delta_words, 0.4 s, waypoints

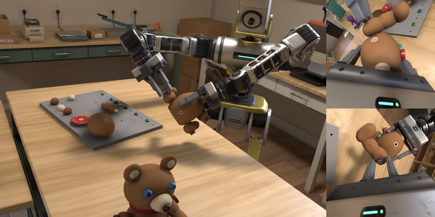R 38 413 1101, 62 77 -17, 74 -64 -20, 31. L 121 470 1085, -84 54 -5, 37 64 67, 98. Base. Camera 625, 3 40 92, 100 -8 0

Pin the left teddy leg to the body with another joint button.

R left 4 up 4 tipaway 0 open 4 L right 1 close 10 B500500500
